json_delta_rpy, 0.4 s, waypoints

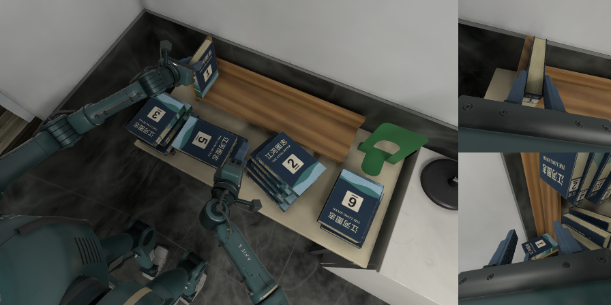R 507 -205 980, 92 11 -37, -37 -5 -93, 62. L 727 98 983, 87 -1 -50, -2 -100 0, 28. Base. Camera 262 -346 1695, 30 23 -92, 48 -88 -7

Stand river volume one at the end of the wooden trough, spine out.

{"right": {"position": {"x": 0.0, "y": 0.5, "z": 0.3}}, "left": {"position": {"x": 0.2, "y": 2.7, "z": -2.0}, "rotation": {"roll": 0.0, "pitch": 0.0, "yaw": 0.2}, "grip": 0.36}, "base": {"forward": -0.1, "left": 0.1, "turn_left": 0.0}}
